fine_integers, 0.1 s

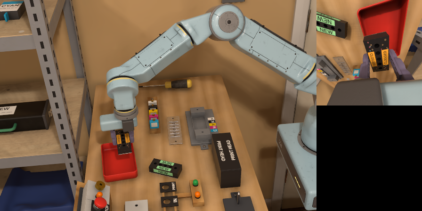R 677 43 945, 0 0 -100, 100 9 0, 39. Base. Camera 592 1047 1755, -1 -82 -57, -100 5 -7
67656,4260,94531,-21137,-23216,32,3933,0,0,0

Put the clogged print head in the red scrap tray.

70341,5655,93431,-21022,-23321,64,2972,0,6,0
